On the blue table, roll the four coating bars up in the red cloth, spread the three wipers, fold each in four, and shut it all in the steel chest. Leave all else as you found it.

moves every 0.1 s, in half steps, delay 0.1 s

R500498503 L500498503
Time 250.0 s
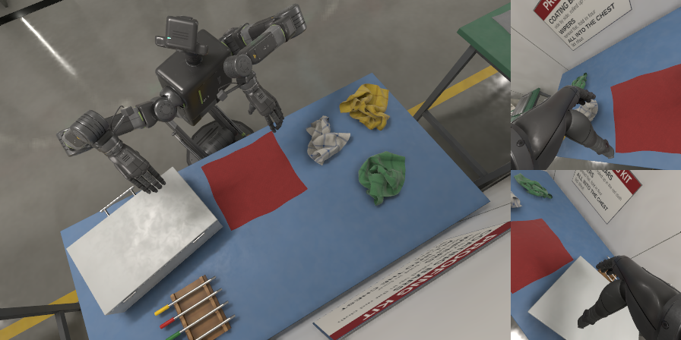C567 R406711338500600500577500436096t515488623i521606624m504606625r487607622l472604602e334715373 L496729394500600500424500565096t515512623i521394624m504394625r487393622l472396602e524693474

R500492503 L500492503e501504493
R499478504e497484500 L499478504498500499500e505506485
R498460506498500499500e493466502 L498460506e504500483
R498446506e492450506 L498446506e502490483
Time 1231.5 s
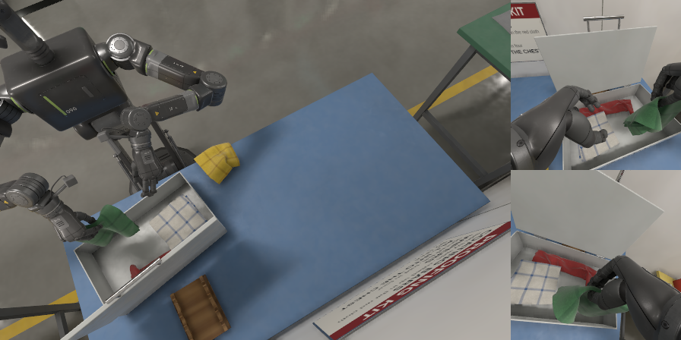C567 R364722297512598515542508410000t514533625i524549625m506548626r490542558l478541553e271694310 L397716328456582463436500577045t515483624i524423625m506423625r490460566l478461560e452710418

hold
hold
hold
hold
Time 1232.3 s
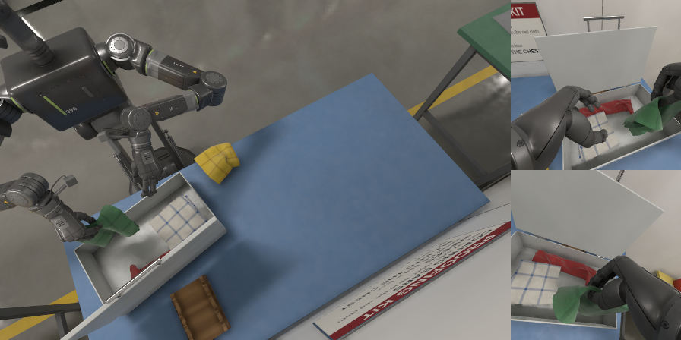C567 R364722297512598515542508410000t514533625i524549625m506548626r490542558l478541553e271694310 L397716328456582463436500577045t515483624i524423625m506423625r490460566l478461560e452710418

hold
hold
R491514498500506500500 L500506497503502497500t500497500i500503500m500502500
R484530494500510500500 L501516493505504494500t500495500i500505500m500504500
R480540493500514500500 L499522492506506490500t500495500i500505500m500504500
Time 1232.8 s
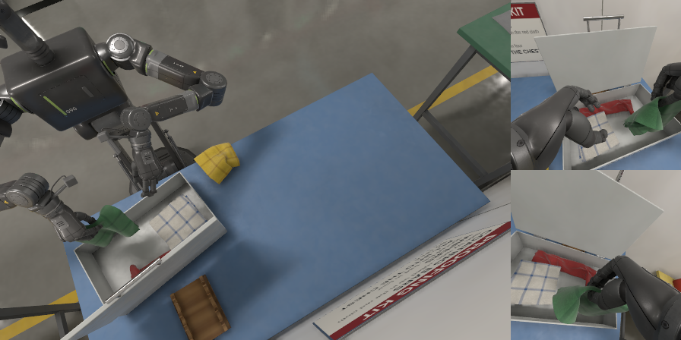C567 R364724297513598515540508409000t514533625i524549625m506548626r490542558l478541553e270695310 L398718328457583465436500577043t515482625i524424625m506424625r490460566l478461560e451710417

R480538493498514499500 L499520492506506490500t500495500i500505500m500504500
R480540493497514500500 L501520493508506491500t500499500i500501500m500500501
R480540493497512500500 L501520493508506491500t500495499i500502500m500502500r500500499l501500499
R483538496498512499500 L501522493506506490500t500498500m500502500r499500500l501500500
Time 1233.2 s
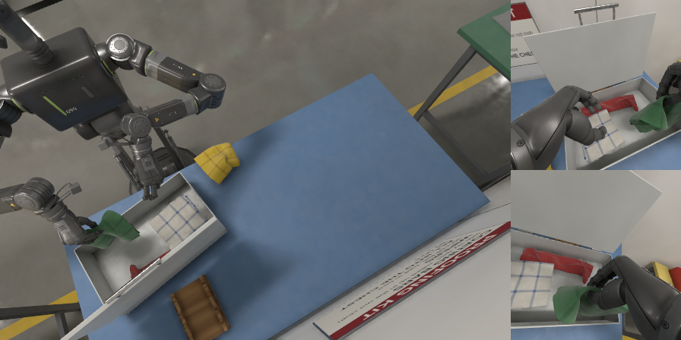C567 R360732295514598512531508405000t514533625i524549625m506548626r490542558l478541553e266700311 L398722326461588471440500580034t515477625i524429625m506427625r490460566l478461560e450711415

R483536498500514500500 L502524494506506490500t500498500r499500500
R483536501500512500500e490514505 L502526494506506490500t500496499i500503499m500503499r500500498l500499498
R488536505500508500500e489508504 L504526493507506492500t500501500i500501500m500501500r501500500l500499500
R489534509500506500500e492510503 L502528494505504494500l500500501
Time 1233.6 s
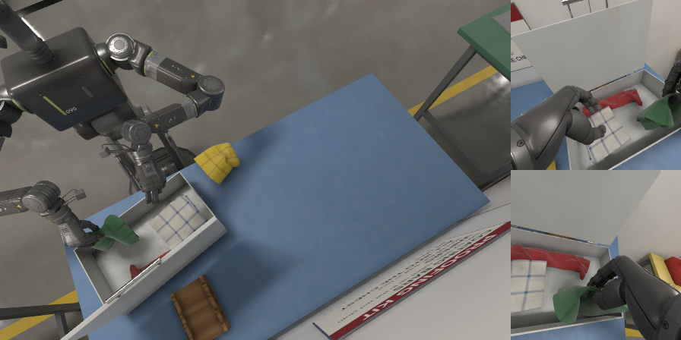C567 R356740294515598511523507403000t514533625i524549625m506548626r490542558l478541553e264702312 L399728324467591477443500582027t515473624i524432625m506431625r490460565l479460558e449711413

R491534511500506500500 L504530495504504493500
R491530511499506502500 L503528497504504493500i500499500
R495528509500506500500 L504526495502506494500
R498526506 L503522497504504495500
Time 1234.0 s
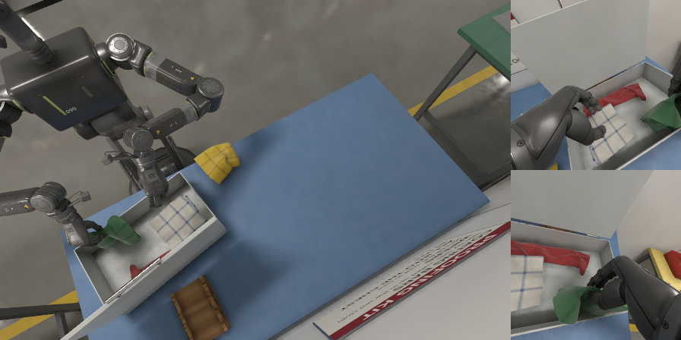C567 R355747296516598510519507402000t514533625i524549625m506548626r490542558l478541553e263706313 L400734323470594481446500584030t515476624i524431625m506430625r491460566l479461560e448713413

R500524503503502500500 L504520498503504497500
R501518498 L501516498500504497500
R503516497502500501500 L501516498500502497500e502498501
R504516495502500501500 L501512498503502497500e501496498
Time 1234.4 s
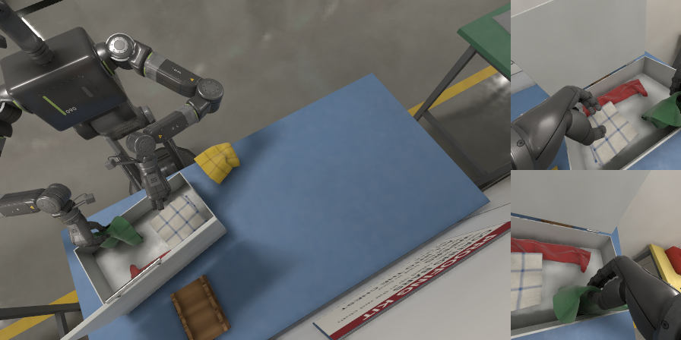C567 R355752296516598511517509402000t514533625i524549625m506548626r490542558l478541553e263708313 L400739322472594483449500586030t515476624i524431625m506430625r491460566l479461560e448714413

R505516494504500501500 L503510500503502497500
R508516491506500500500 L501512498501504496500
R509516489506500500500 L501512498
R510516488507500501500 L501510498501502498500
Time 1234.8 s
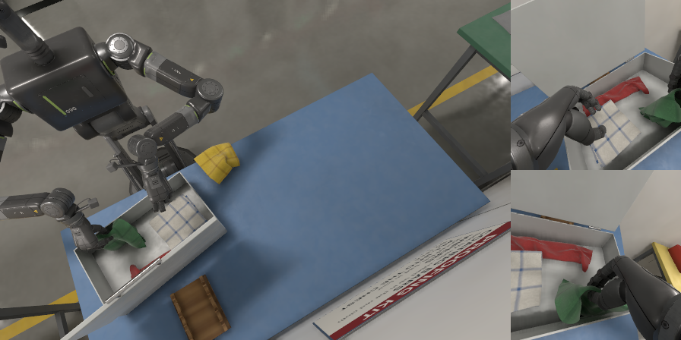C567 R356756294515598514517512402000t514533625i524549625m506548626r490542558l478541553e265709313 L401742322474595485450500587030t515476624i524431625m506430625r491460566l479461560e448714413

R510516488507500501500 L500510500503502497500
R512518486507500501500 L500510500
R512518486506500502500 L500510500501502496500
R512516486506500502500 L500510500501504496500
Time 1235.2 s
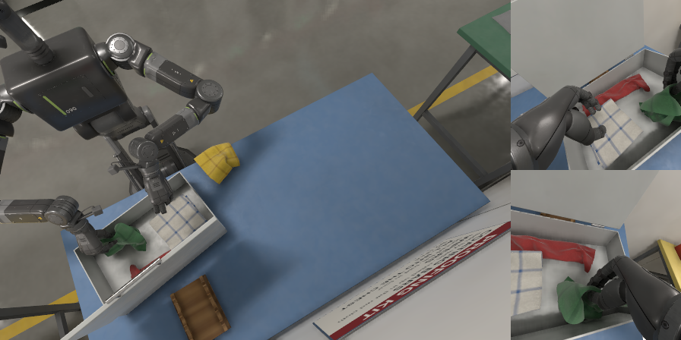C567 R359760291514597520517517403000t514533625i524549625m506548626r490542558l478541553e268711313 L401744321475596487451500587030t515476624i524431625m506430625r491460566l479461560e448715412

R512516486507500501500 L500508500
R513516485506500500500 L500508500501502498500
R513516485506500500500 L500508500501502498500
R513516485504498501500 L500508500
